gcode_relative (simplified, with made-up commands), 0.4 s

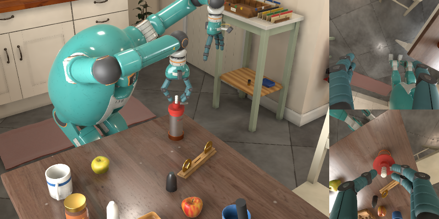R 463 -92 183, -1 -1 -100, 73 68 -1, 31, tips 0 -24 144, 12 24 146, -12 24 146. L 439 271 240, 0 0 -100, 0 -100 0, 126, tips 0 75 145, 12 -74 147, -12 -74 147. Base. Camera 1125 -1238 922, -45 73 -51, 85 53 0

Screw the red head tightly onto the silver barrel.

T1 G91 G1 X0.1 Y-0.1 Z-13.5 A0.4 B0.0 C46.0 S36.5
T1 M100 (thumb) 0.0 -4.2 1.7
T1 M100 (index) 0.0 3.5 1.2
T1 M100 (middle) 0.0 3.6 1.0
